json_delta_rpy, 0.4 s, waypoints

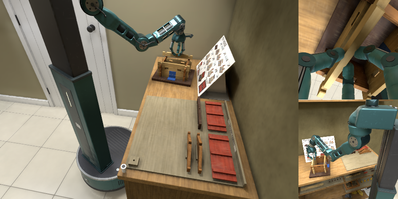R 576 -218 158, -2 -1 -100, -93 -37 2, 17, tips 0 -15 152, 16 9 153, -15 9 152. Base. Camera -489 -847 704, 60 50 -62, 64 -77 0

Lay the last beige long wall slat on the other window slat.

{"arm": {"position": {"x": 1.5, "y": 0.1, "z": -11.0}, "rotation": {"roll": -0.4, "pitch": -0.1, "yaw": -0.2}, "grip": 0.01, "thumb": {"thumb_x": 0.0, "thumb_y": 9.9, "thumb_z": -4.6}, "index": {"index_x": -5.7, "index_y": -3.2, "index_z": -2.6}, "middle": {"middle_x": 6.4, "middle_y": -4.1, "middle_z": -3.1}}, "base": {"forward": 0.1, "left": 0.0, "turn_left": 0.0}}
